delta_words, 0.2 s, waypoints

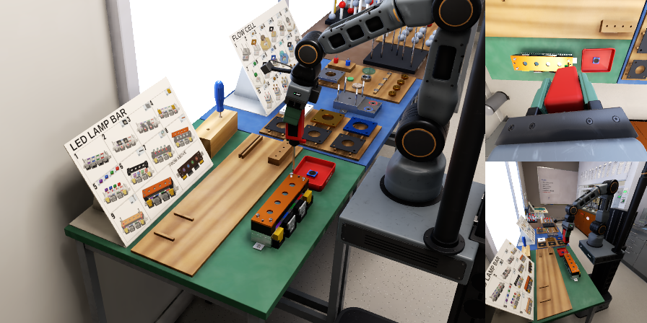R 128 759 1330, -19 98 6, 30 0 95, 42. Base. Camera 1029, 0 56 83, 100 0 0

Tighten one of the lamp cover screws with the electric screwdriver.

R left 4 down 16 away 2 close 10 B500500500
